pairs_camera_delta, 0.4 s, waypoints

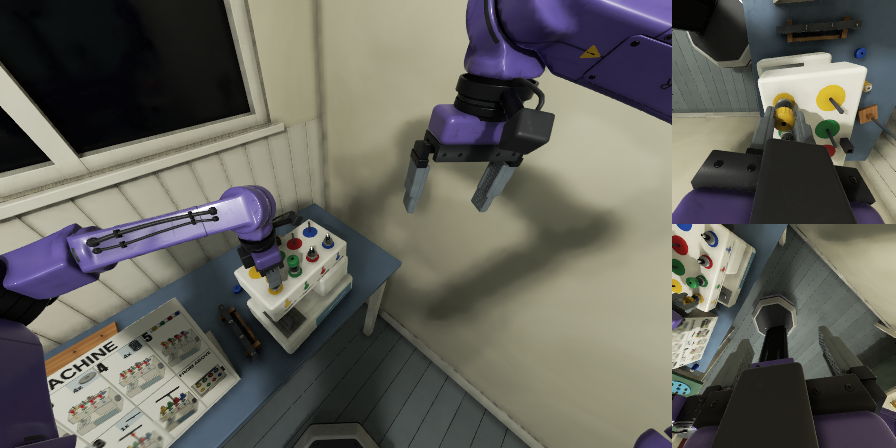R 160 -34 325, 0 73 68, 100 -2 2, 94. L -152 124 535, 0 73 68, -53 -58 62, 27. Base. Camera 1465, 0 -73 -68

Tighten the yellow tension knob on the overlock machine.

R: position x=-1 y=-1 z=+0 | L: position x=-1 y=+1 z=+1 rotation rx=+0.0 ry=+21.8 rz=+20.4 grip=-27 | base forward=+0 left=+0 turn_left=+0.0
